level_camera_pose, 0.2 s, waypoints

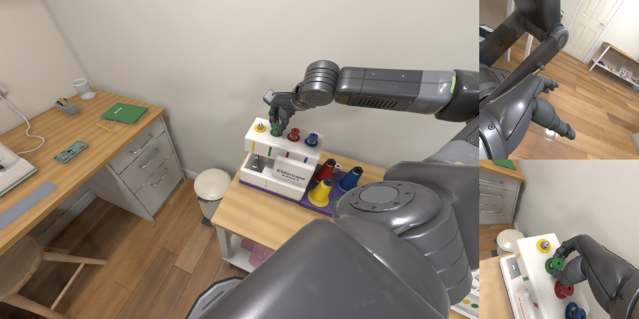R 127 395 477, 0 100 0, -27 0 96, 18, tips 14 31 124, 25 64 125, 7 65 125, -10 42 56, -22 42 51. L -219 879 -344, 12 47 -88, -99 3 -12, 96, tips 15 12 123, 21 -106 124, 4 -106 125, -13 -107 122, -28 -104 102. Base. Head -37 49. Camera 1418, 1 76 65, 100 -1 0
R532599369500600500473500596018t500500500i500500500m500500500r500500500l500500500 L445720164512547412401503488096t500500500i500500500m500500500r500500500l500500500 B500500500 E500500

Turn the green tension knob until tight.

R532599369500600500518500598003t504529488i497485495m499485494r500501499
